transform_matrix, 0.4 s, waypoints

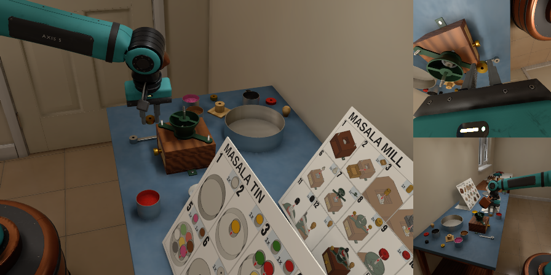R 610 -154 147, 5 25 -97, -98 21 0, 23. Camera 364 -1056 747, 34 74 -58, 91 -41 1
matrix: -0.208 -0.977 0.055 0.610 -0.945 0.215 0.246 -0.154 -0.252 0.000 -0.968 0.147; gripper: 0.023

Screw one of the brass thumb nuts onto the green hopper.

matrix: 0.247 -0.968 -0.049 0.624 -0.951 -0.252 0.178 -0.136 -0.184 0.002 -0.983 0.159; gripper: 0.000
